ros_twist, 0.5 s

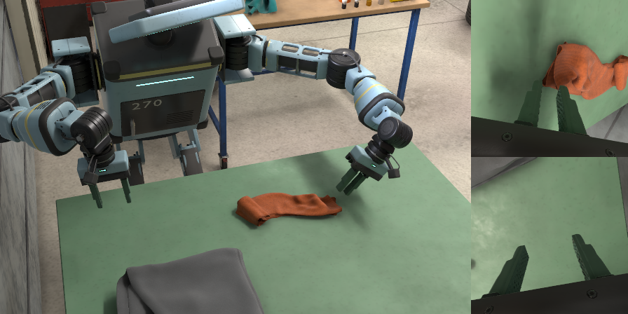R 574 -216 174, 2 11 -99, -15 -98 -11, 58. L 562 410 44, -3 -60 -80, -5 -79 61, 21. Base. Camera 1702 -267 1091, -77 24 -59, 30 95 0

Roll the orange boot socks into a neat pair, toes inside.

right_twist: {linear: {x: 0.000, y: 0.000, z: 0.000}, angular: {x: 0.00, y: 0.00, z: 0.00}}
right_gripper: {position: 0.058}
left_twist: {linear: {x: -0.005, y: -0.004, z: -0.001}, angular: {x: 0.00, y: 0.00, z: 0.06}}
left_gripper: {position: 0.021}
cmd_vel: {linear: {x: 0.000, y: 0.000}, angular: {z: 0.000}}
